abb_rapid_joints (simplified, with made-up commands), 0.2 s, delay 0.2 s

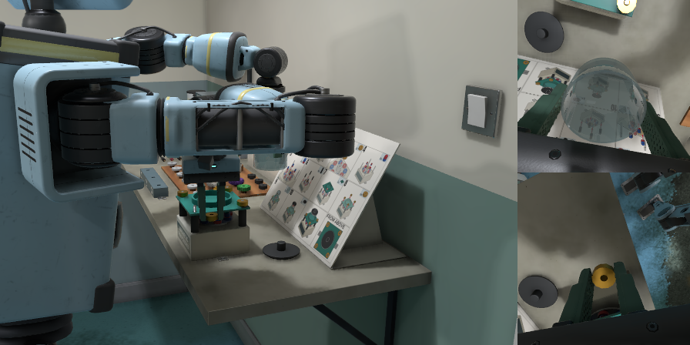R joints 99 31 -95 129 -94 86 -147, 298 -89 136, 0 0 -100, -91 41 0, 25. L joints 113 8 -106 63 108 -84 38, 549 45 213, 1 0 -100, 25 97 0, 81. Torso joints 510. Base. Camera -271 -1024 529, 57 78 -27, 81 -59 1
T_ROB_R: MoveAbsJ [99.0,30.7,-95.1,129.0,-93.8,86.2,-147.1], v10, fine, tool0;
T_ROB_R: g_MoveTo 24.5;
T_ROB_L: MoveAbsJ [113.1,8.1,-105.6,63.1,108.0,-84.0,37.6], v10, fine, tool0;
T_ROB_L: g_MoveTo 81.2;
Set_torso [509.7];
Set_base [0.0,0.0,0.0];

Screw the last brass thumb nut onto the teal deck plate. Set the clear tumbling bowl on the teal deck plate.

T_ROB_R: MoveAbsJ [102.0,16.9,-91.4,118.4,-88.5,88.4,-157.7], v300, fine, tool0;
T_ROB_R: g_MoveTo 18.5;
T_ROB_L: MoveAbsJ [118.1,7.1,-102.9,59.8,110.9,-90.3,36.0], v150, fine, tool0;
T_ROB_L: g_MoveTo 77.8;
